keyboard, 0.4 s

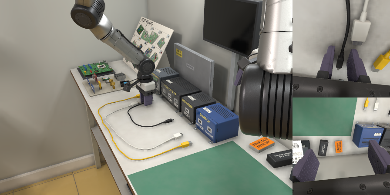R 274 330 657, -23 96 18, -62 -29 73, 94. L -28 590 1123, 0 100 0, -46 0 89, 27. Base. Camera 604, -2 45 89, 100 5 0

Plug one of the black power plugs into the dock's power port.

L> x25
